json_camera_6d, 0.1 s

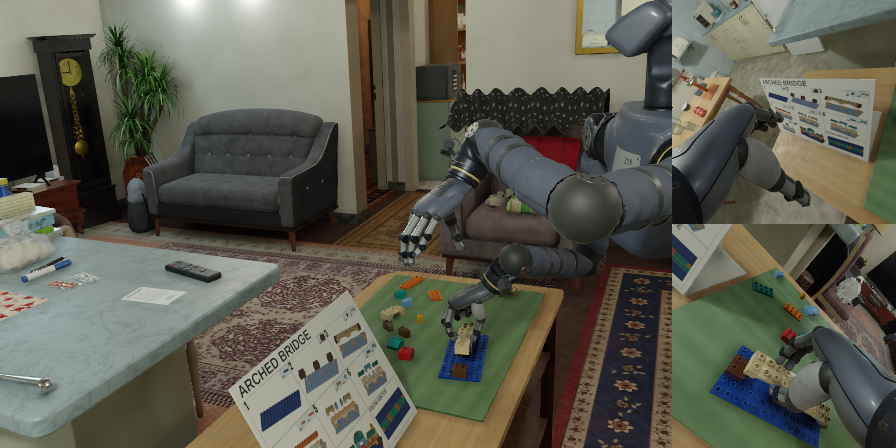R 300 262 1507, 1 96 29, -96 -7 26, 26, tips 15 26 124, 24 67 125, 5 67 125, -10 43 56, -22 42 51. L 178 49 1180, 6 96 29, 92 -16 34, 96, tips 15 12 123, 21 -106 124, 4 -106 125, -13 -107 122, -28 -104 102. Base. Camera 792, -6 -96 -29
{"right": {"position": [0.300, 0.262, 1.507], "rotation": [-0.274, 0.286, -0.918, -0.962, -0.071, 0.264], "gripper": 0.026, "thumb": [0.015, 0.026, 0.124], "index": [0.024, 0.067, 0.125], "middle": [0.005, 0.067, 0.125], "ring": [-0.010, 0.043, 0.056], "little": [-0.022, 0.042, 0.051]}, "left": {"position": [0.178, 0.049, 1.180], "rotation": [-0.377, -0.246, 0.893, 0.924, -0.165, 0.344], "gripper": 0.096, "thumb": [0.015, 0.012, 0.123], "index": [0.021, -0.106, 0.124], "middle": [0.004, -0.106, 0.125], "ring": [-0.013, -0.107, 0.122], "little": [-0.028, -0.104, 0.102]}, "base": [0.000, 0.000, 0.000]}

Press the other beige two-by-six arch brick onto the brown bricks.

{"right": {"position": [0.296, 0.267, 1.503], "rotation": [-0.293, 0.285, -0.913, -0.956, -0.078, 0.282], "gripper": 0.011, "thumb": [0.018, 0.055, 0.114], "index": [0.021, 0.052, 0.121], "middle": [0.006, 0.053, 0.120], "ring": [-0.010, 0.043, 0.055], "little": [-0.021, 0.041, 0.052]}, "left": {"position": [0.178, 0.049, 1.181], "rotation": [-0.376, -0.245, 0.894, 0.924, -0.165, 0.344], "gripper": 0.096, "thumb": [0.015, 0.012, 0.123], "index": [0.021, -0.106, 0.124], "middle": [0.004, -0.106, 0.125], "ring": [-0.013, -0.107, 0.122], "little": [-0.028, -0.104, 0.102]}, "base": [0.000, 0.000, 0.000]}
